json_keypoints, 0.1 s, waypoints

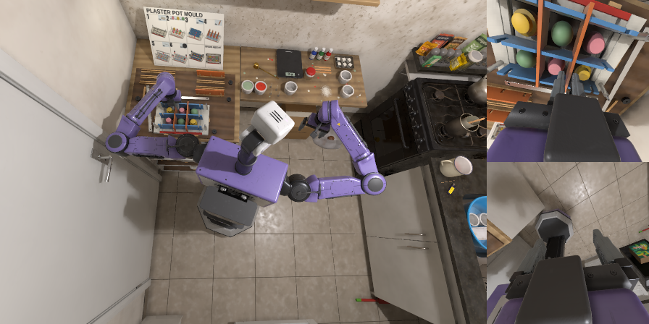R 380 -247 229, 0 0 -100, 0 -100 0, 94. L 306 463 97, 0 0 -100, -40 92 0, 15. Base. Camera -179 2 1193, 29 1 -96, 34 -93 10
{"right": {"points": [379.2, -246.4, 349.4, 379.8, -189.6, 229.3, 379.5, -303.6, 229.4]}, "left": {"points": [306.1, 463.2, 217.3, 299.5, 479.1, 97.2, 313.4, 447.2, 97.3]}, "base": [0.0, 0.0, 0.000]}

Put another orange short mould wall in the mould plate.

{"right": {"points": [379.3, -247.2, 349.7, 380.1, -190.0, 229.7, 379.6, -304.0, 229.6]}, "left": {"points": [398.6, 443.5, 237.3, 381.4, 458.6, 117.3, 416.2, 428.8, 117.3]}}
